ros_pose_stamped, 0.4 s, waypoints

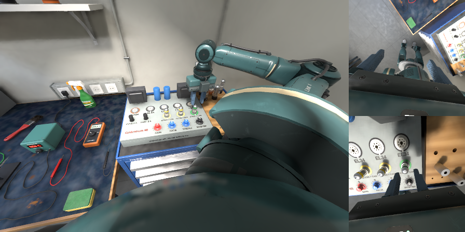R 283 -459 130, 1 0 -100, -56 -83 0, 35. L 360 142 490, 0 0 -100, 0 -100 0, 110. Base. Head -49 44. Camera 83 -62 457, 46 -54 -70, -76 -65 0
right_pose: {position: {x: 0.2835, y: -0.4591, z: 0.1298}, orientation: {x: -0.956, y: 0.292, z: -0.003, w: 0.000}}
right_gripper: {position: 0.0345}
left_pose: {position: {x: 0.3599, y: 0.1425, z: 0.4904}, orientation: {x: 1.000, y: 0.001, z: 0.000, w: 0.000}}
left_gripper: {position: 0.1100}
base: {forward: 0.0000, left: 0.0000, turn_left: 0.000}
head: {pan: -0.863, tilt: 0.775}

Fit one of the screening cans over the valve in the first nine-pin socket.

right_pose: {position: {x: 0.2128, y: -0.4945, z: 0.1413}, orientation: {x: -0.951, y: 0.310, z: 0.000, w: -0.002}}
right_gripper: {position: 0.0407}
left_pose: {position: {x: 0.3597, y: 0.1423, z: 0.4903}, orientation: {x: 1.000, y: 0.001, z: 0.000, w: 0.000}}
base: {forward: -0.0002, left: 0.0000, turn_left: 0.000}
head: {pan: -0.860, tilt: 0.774}
